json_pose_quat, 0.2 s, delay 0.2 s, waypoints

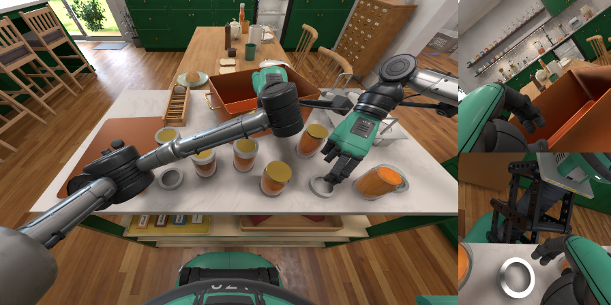R 370 -284 75, 0 -1 -100, -80 60 -1, 84, tips 15 -3 124, 24 96 125, 6 96 125, -10 40 66, -21 39 59. L 537 -115 171, 57 -8 -82, -82 3 -57, 14, tips 15 -33 124, 24 -61 125, 6 -62 125, -10 -40 66, -21 -39 59. Base. Head 0 43. Camera 150 0 416, 61 0 -79, 0 -100 0
{"right": {"position": [0.370, -0.284, 0.075], "rotation": [0.002, 0.444, -0.896, 0.004], "gripper": 0.084, "thumb": [0.015, -0.003, 0.124], "index": [0.024, 0.096, 0.125], "middle": [0.006, 0.096, 0.125], "ring": [-0.010, 0.040, 0.066], "little": [-0.021, 0.039, 0.059]}, "left": {"position": [0.537, -0.115, 0.171], "rotation": [0.187, -0.654, 0.694, -0.234], "gripper": 0.014, "thumb": [0.015, -0.033, 0.124], "index": [0.024, -0.061, 0.125], "middle": [0.006, -0.062, 0.125], "ring": [-0.010, -0.040, 0.066], "little": [-0.021, -0.039, 0.059]}, "base": [0.000, 0.000, 0.000], "head": [0.002, 0.752]}

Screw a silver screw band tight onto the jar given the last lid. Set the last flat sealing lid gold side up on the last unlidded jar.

{"right": {"position": [0.345, -0.269, 0.052], "rotation": [0.000, 0.502, -0.865, 0.001], "gripper": 0.085, "index": [0.024, 0.097, 0.125], "middle": [0.006, 0.097, 0.125]}, "left": {"position": [0.607, -0.026, 0.195], "rotation": [0.115, -0.709, 0.685, -0.125], "gripper": 0.016, "thumb": [0.015, -0.032, 0.124], "index": [0.024, -0.062, 0.125], "middle": [0.006, -0.063, 0.125]}, "head": [0.002, 0.747]}
